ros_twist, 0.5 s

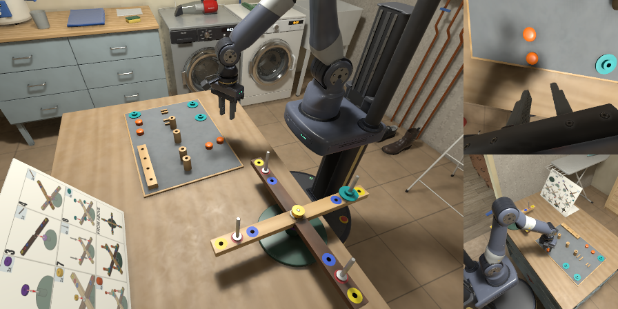R 434 -46 110, 0 0 -100, 51 -86 0, 36. Base. Camera 704 704 636, -27 -69 -67, -94 35 2

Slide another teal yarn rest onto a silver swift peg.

twist: {linear: {x: 0.089, y: -0.206, z: -0.076}, angular: {x: 0.00, y: 0.00, z: -0.51}}
gripper: {position: 0.036}
cmd_vel: {linear: {x: 0.000, y: 0.000}, angular: {z: 0.000}}
